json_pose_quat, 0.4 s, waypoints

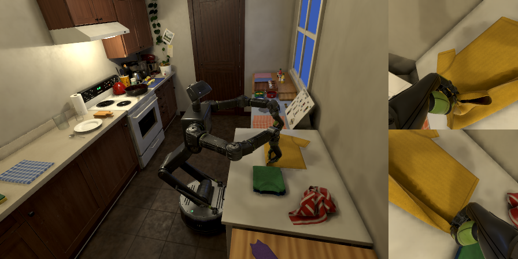R 542 -153 869, -50 2 -87, 87 -3 -50, 0, tips 13 48 120, 17 59 126, 3 56 125, -12 51 122, -28 53 109. L 598 154 911, -33 0 -95, -95 1 33, 0, tips 17 -51 119, 25 -58 126, 4 -51 123, -12 -49 122, -28 -52 109. Base. Camera 418 -1351 1795, -27 83 -49, 96 24 -11
{"right": {"position": [0.542, -0.153, 0.869], "rotation": [0.187, -0.695, -0.672, 0.177], "gripper": 0.000, "thumb": [0.013, 0.048, 0.120], "index": [0.017, 0.059, 0.126], "middle": [0.003, 0.056, 0.125], "ring": [-0.012, 0.051, 0.122], "little": [-0.028, 0.053, 0.109]}, "left": {"position": [0.598, 0.154, 0.911], "rotation": [0.116, 0.695, -0.700, -0.118], "gripper": 0.000, "thumb": [0.017, -0.051, 0.119], "index": [0.025, -0.058, 0.126], "middle": [0.004, -0.051, 0.123], "ring": [-0.012, -0.049, 0.122], "little": [-0.028, -0.052, 0.109]}, "base": [0.000, 0.000, 0.000]}

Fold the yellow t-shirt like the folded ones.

{"right": {"position": [0.544, -0.153, 0.868], "rotation": [0.195, -0.692, -0.670, 0.183], "thumb": [0.019, 0.069, 0.108], "index": [0.020, 0.039, 0.117], "middle": [0.004, 0.046, 0.120], "little": [-0.028, 0.054, 0.109]}, "left": {"position": [0.604, 0.154, 0.906], "rotation": [0.121, 0.694, -0.699, -0.122], "thumb": [0.019, -0.070, 0.108], "index": [0.020, -0.037, 0.117], "middle": [0.005, -0.046, 0.121], "ring": [-0.012, -0.050, 0.122], "little": [-0.027, -0.053, 0.109]}}
